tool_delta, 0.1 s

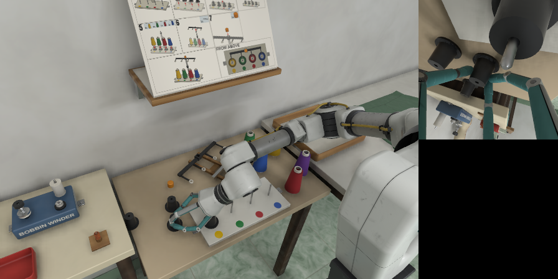R -96 755 505, -70 72 2, -3 -1 -100, 17, tips 0 -34 199, 4 4 198, -4 3 198. Camera 787, 1 63 78, 100 -2 0

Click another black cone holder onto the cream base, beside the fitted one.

R495500494500500500501t500513498i484490493m514492494
